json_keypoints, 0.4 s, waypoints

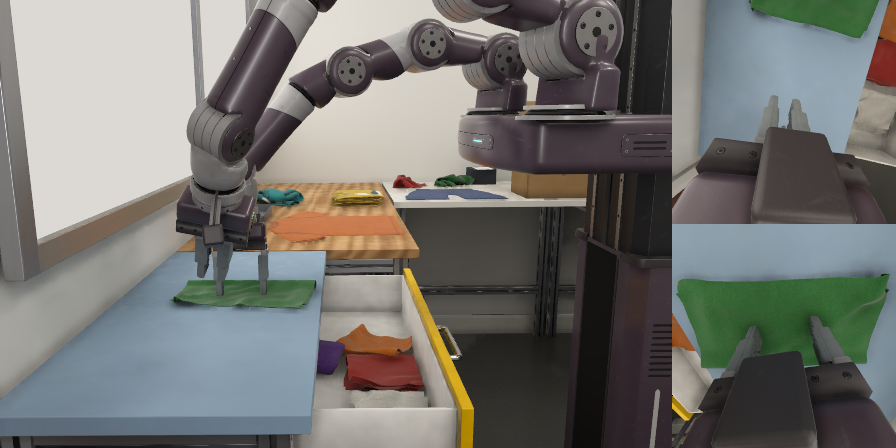R 563 -26 816, -1 14 -99, 100 6 -1, 70. L 560 209 921, 19 -44 -88, -98 -1 -20, 18. Base. Camera 376 994 1136, 1 -98 -19, -100 -1 -1
{"right": {"points": [564.7, -42.5, 934.7, 517.8, -28.6, 816.2, 608.0, -23.6, 815.5]}, "left": {"points": [537.5, 261.5, 1026.1, 541.3, 208.5, 916.9, 578.5, 208.8, 924.6]}, "base": [0.0, 0.0, 0.000]}

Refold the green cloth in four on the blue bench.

{"right": {"points": [570.1, -41.9, 933.9, 521.2, -33.5, 815.6, 610.3, -18.4, 814.4]}, "left": {"points": [537.5, 261.4, 1026.1, 541.4, 208.4, 916.9, 578.5, 208.8, 924.6]}, "base": [-0.1, -0.1, 0.000]}
